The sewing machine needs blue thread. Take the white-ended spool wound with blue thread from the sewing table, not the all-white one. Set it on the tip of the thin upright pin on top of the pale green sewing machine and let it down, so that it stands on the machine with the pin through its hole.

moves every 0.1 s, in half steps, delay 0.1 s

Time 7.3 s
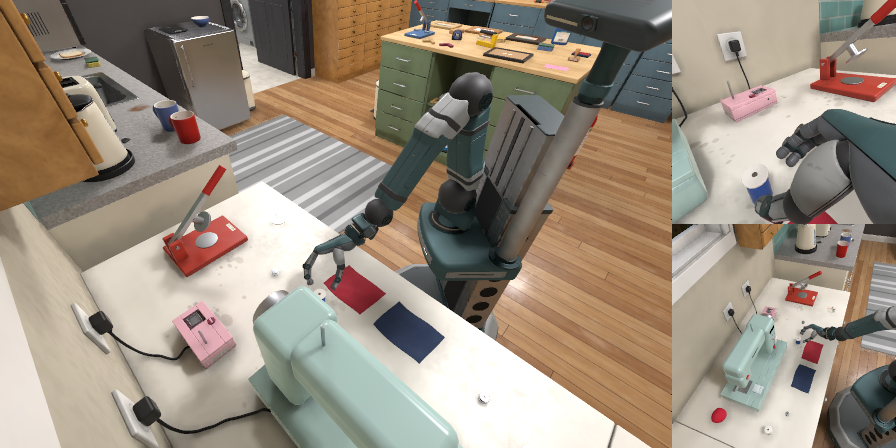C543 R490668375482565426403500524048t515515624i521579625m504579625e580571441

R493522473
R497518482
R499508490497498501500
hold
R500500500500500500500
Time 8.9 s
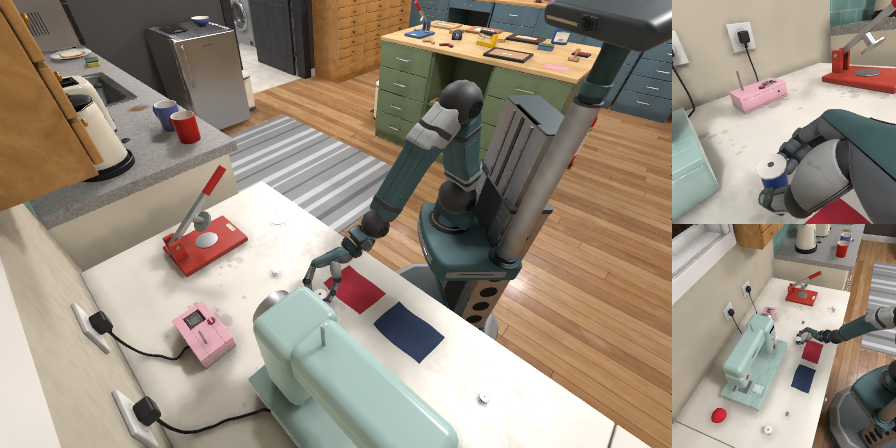C543 R489672370484564425402500522028t515524625i521567626m504567626e573573435

Rt500509498i500495498
Rt501514497i500493498m500499498
R500496500t501514497i500492498m500497498
R500480500
R501456498m500496499
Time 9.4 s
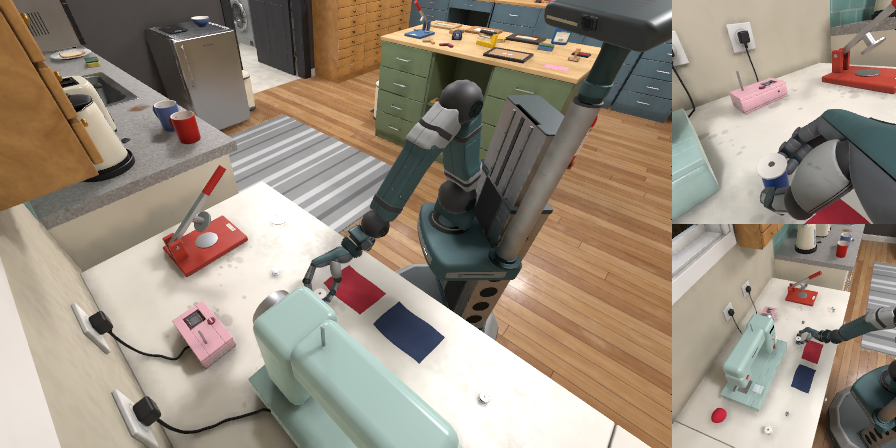C543 R489672370484565425402500521027t515525624i522567625m504567625e574573436

R502430497
R503410495500498500500
R505396491
R507390488502496501500
R512388484502494501500
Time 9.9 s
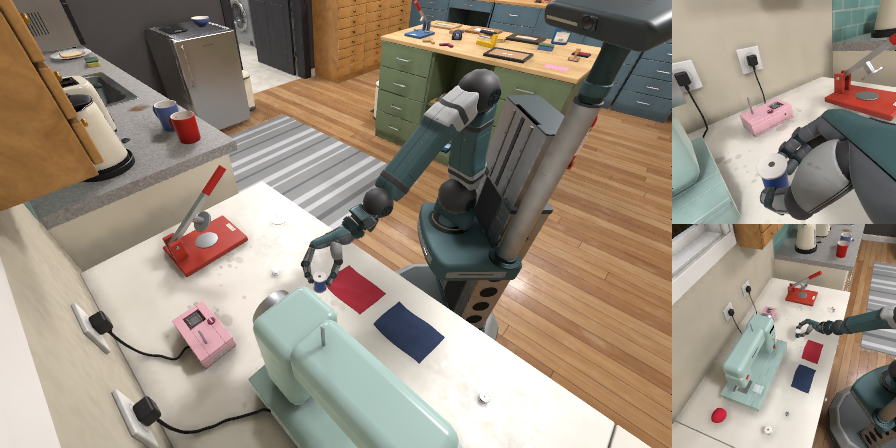C543 R490650368484564425402500520026t515525624i522567625m504566625e586570443

R515390479501494498500
R517390475501494498500
R520392470500492500500
R525396466500490500500
R526398460500490500500
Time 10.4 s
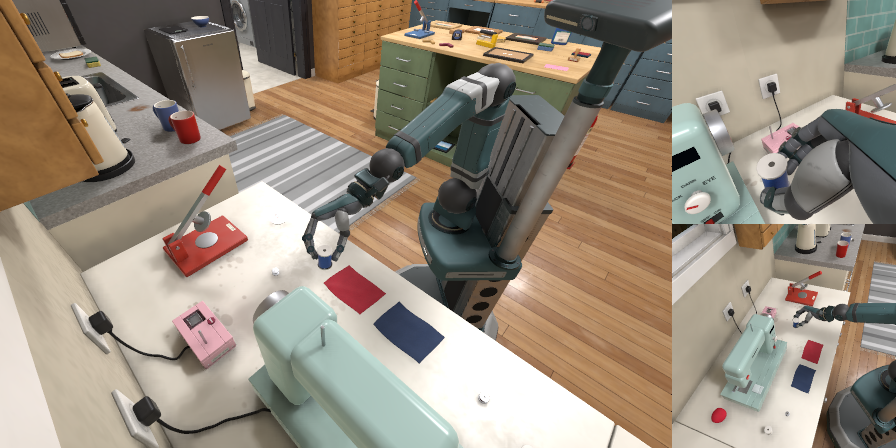C543 R494622362489565425401500514026t515525624i522567625m504566625e597569451

R525400450500488500500t503512498i499491498
R523406441500488500500
R516414428500486500500
R510422420500486500500
R498438408500486500500
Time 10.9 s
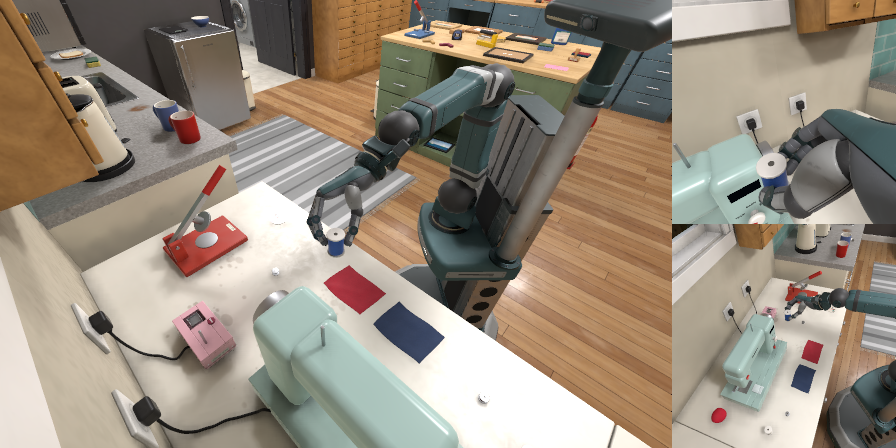C543 R500597348497566425400500504026t516525625i521567625m504566625e596569450

R487452400498488499500
R476468398497490501500
R470480404497492501500
R472490421497494501500
R478496443t500512497m500497499
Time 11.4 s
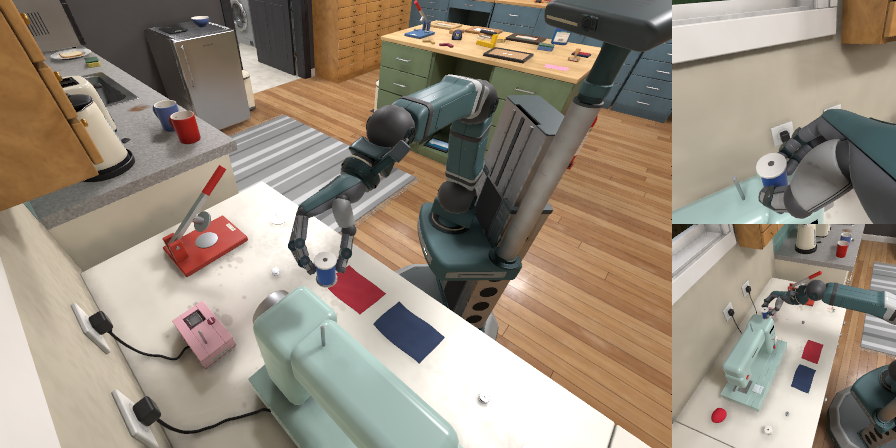C543 R495588323504566425400501495026t516525625i521567625m504566625e581572433

R488498470
hold
hold
hold
R500500500
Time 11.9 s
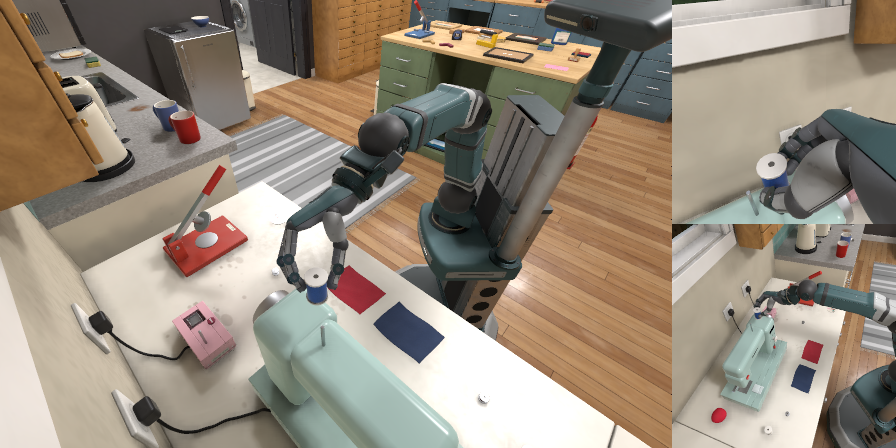C543 R492588318505566425400500494026t515525624i521567625m504566625e575575426

R501500498
R504500486500498500500
R505500471502496501500
R506502457502494501500
R507504456500494500500
R507508465500496500500
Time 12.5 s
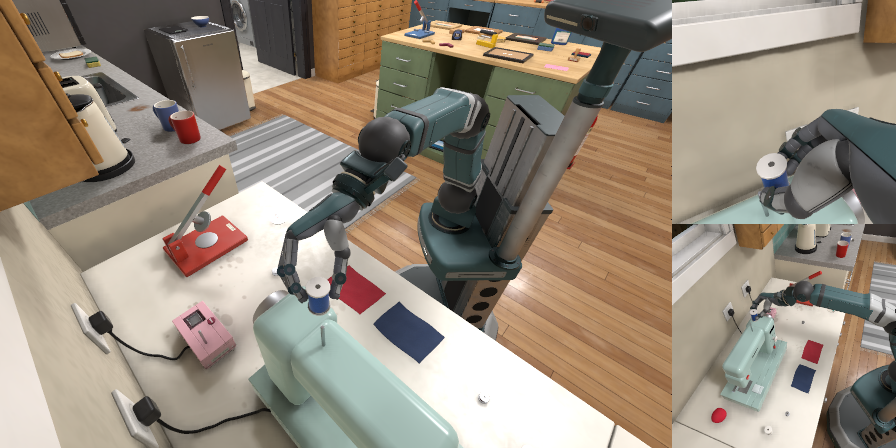C543 R493588312507566425400500491026t515525624i521567625m504566625e573577423

R504512477500496500500
hold
R502504497
R502500501
hold
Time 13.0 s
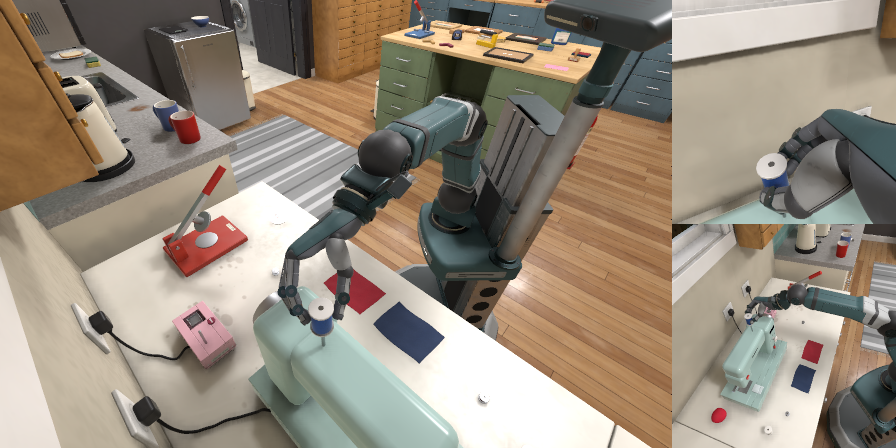C543 R494590307509566426401500488026t515525624i521567625m504566625e572578419

hold
R500504500
R500508500
R500510500
R499510502
R499510502
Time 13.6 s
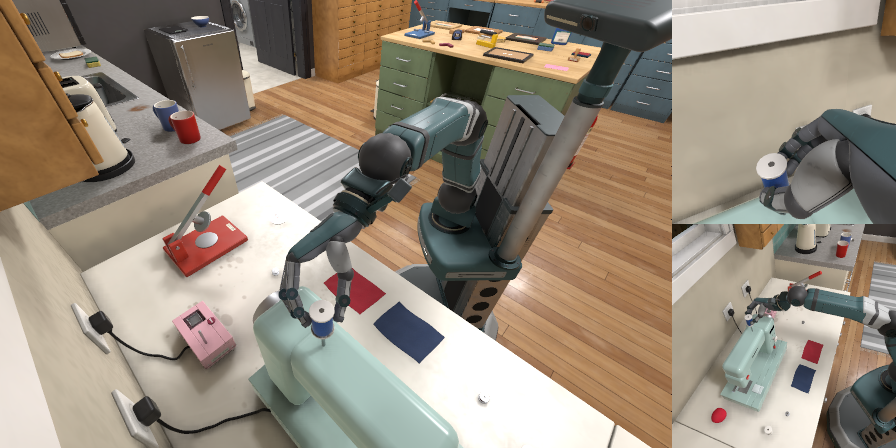C543 R494591307509566426401500488026t515525624i521567625m504566625e572578419

R500512500
R500510500
R500510500
R501512503
R502512501
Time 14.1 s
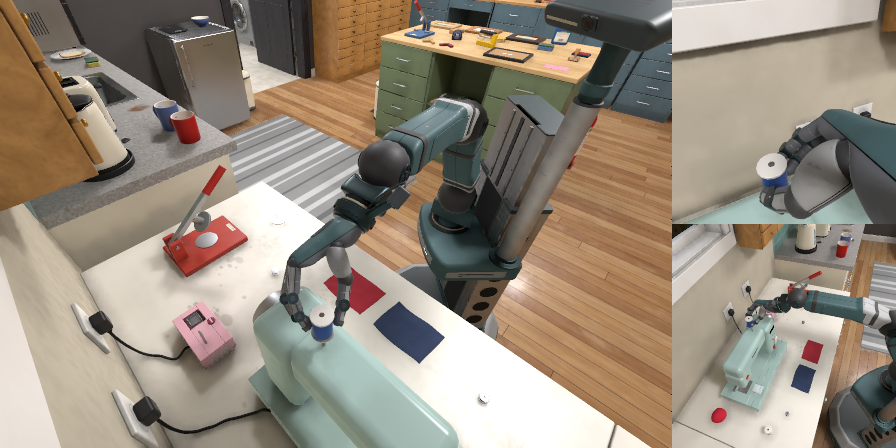C543 R494594307509566426401500488026t515525624i521567625m504566625e572578420

R500510500
R500510500
R499512502
R499510502
R500510500
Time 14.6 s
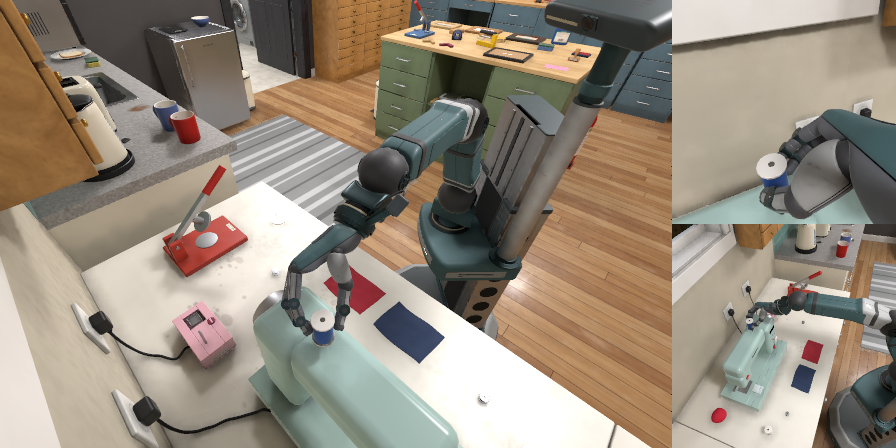C543 R494597307509566426401500488026t515525624i521567625m504566625e573578420

R500510500
R500510500
R500510500
R500512500
R500512500
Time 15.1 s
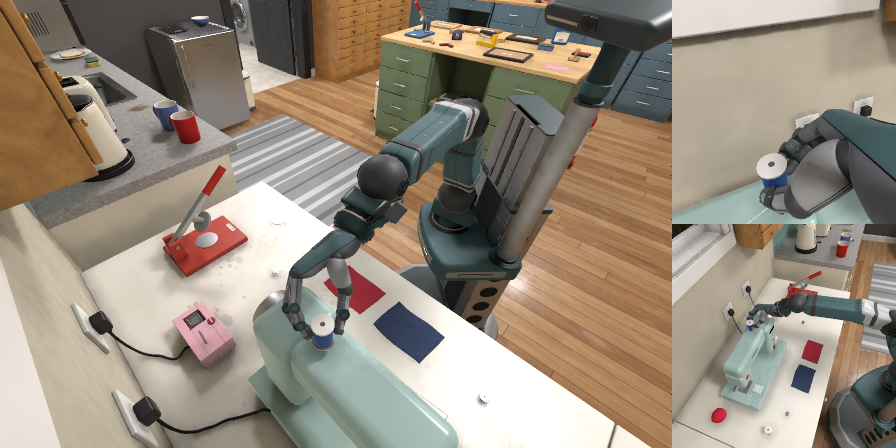C543 R494600307509566426401500488026t515525624i521567625m504566625e573578421

R499510502
R499510502
R501510503
R500510500
R500506500
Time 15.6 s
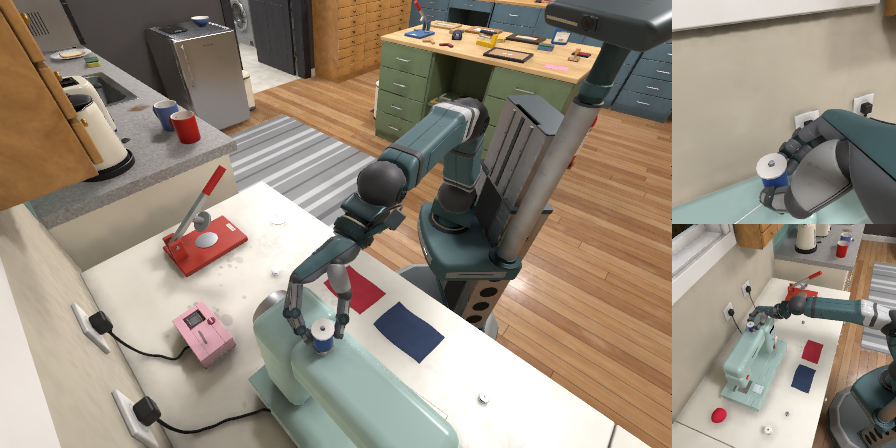C543 R494603307509566426401500488026t515525624i521567625m504566625e573577421

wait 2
R500500500t501506499i499495499m500499500
Rt500499500i500499500m500499500
R500498500t500498500i500502500m500502500
R499498502500500500500t500496500i500504500m500504500
R499492509t500491500i500511500m500511500
R498484520500502500500t500479499i500522499m500521500
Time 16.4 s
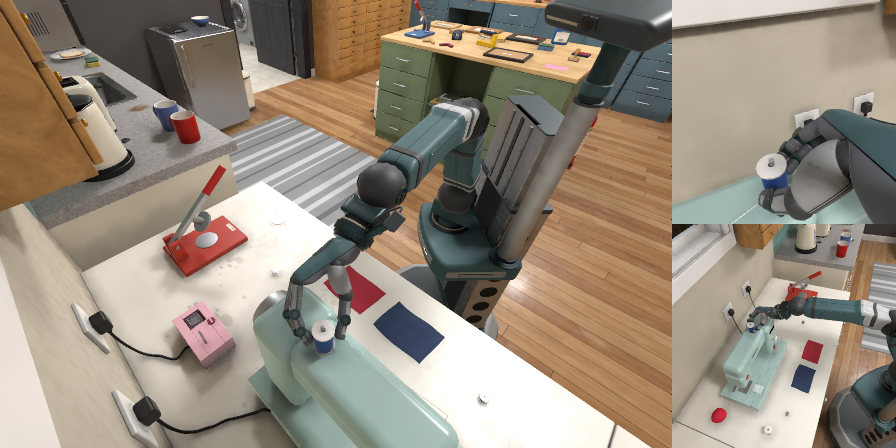C543 R494604307509566426401500488030t515523625i521569626m504567625e573577421

R497470533500504500500t500471500i500529500m500529501
R495460544500506500500t500475499i500526499m500525501
R495448557500506500500t500484498m500518499
R493440563500508500500
R493436563500508500500
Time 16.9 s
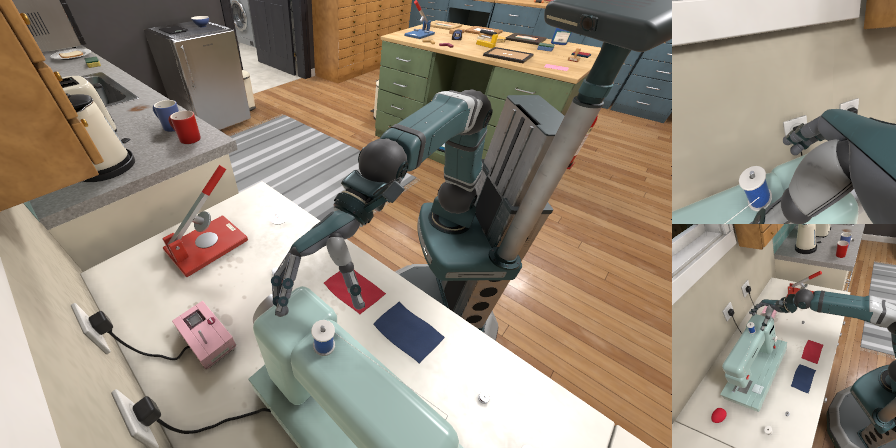C543 R493595316506566425400500492096t515490624i521604625m504603626e576575427

R493440556500508500500
R494452545500506500500
R495464536501504498500
R498480520
R498492508500500500500
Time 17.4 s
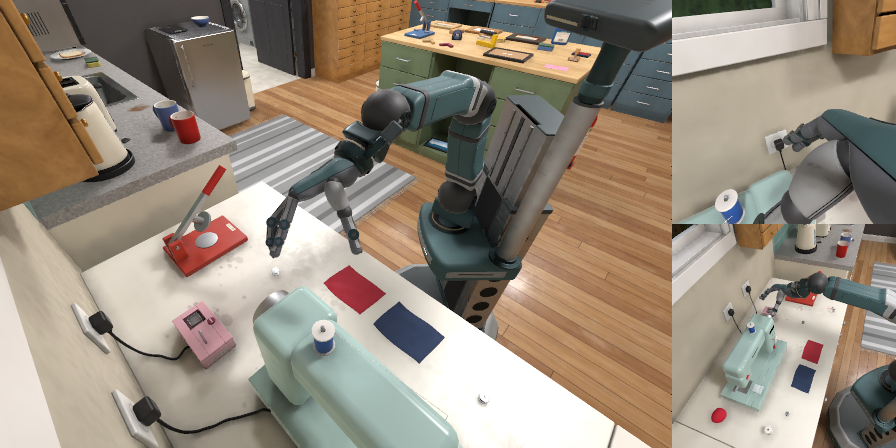C543 R492582329501566425400500498096t515488623i521604625m504607625e580572433

hold
R500500500500500500500
hold
R500500500
hold
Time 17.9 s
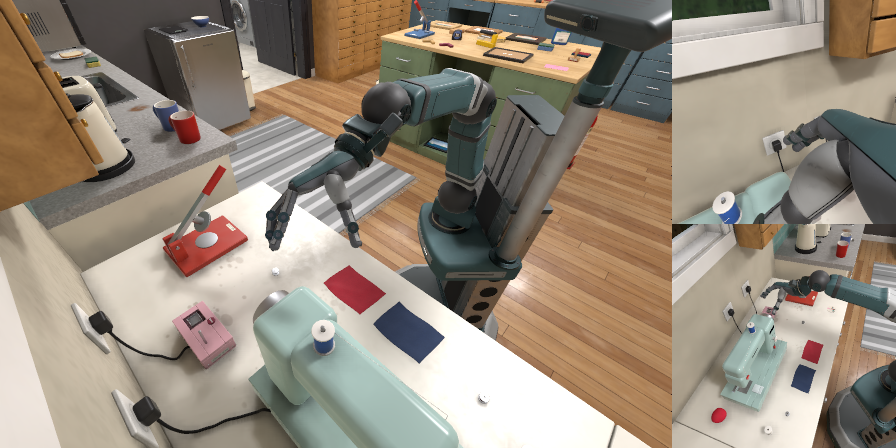C543 R492581330501566425400500499096t515488623i521604625m504607625e580572433

hold
hold
hold
hold
hold
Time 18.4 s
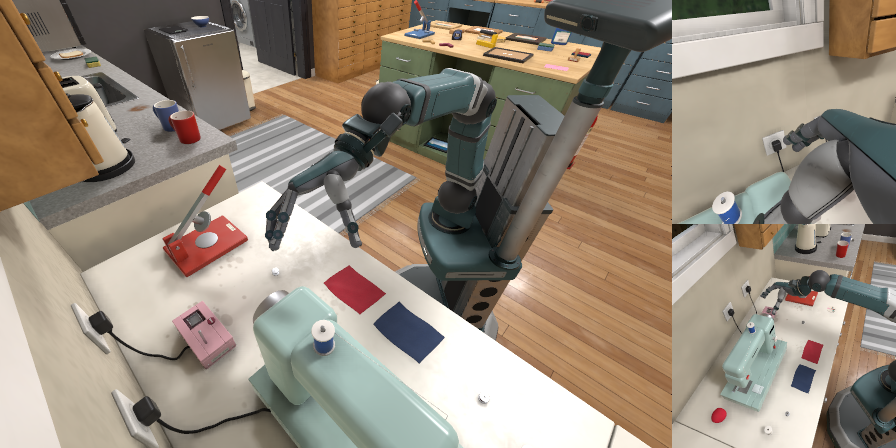C543 R492581330501566425400500499096t515488623i521604625m504607625e580572433

done
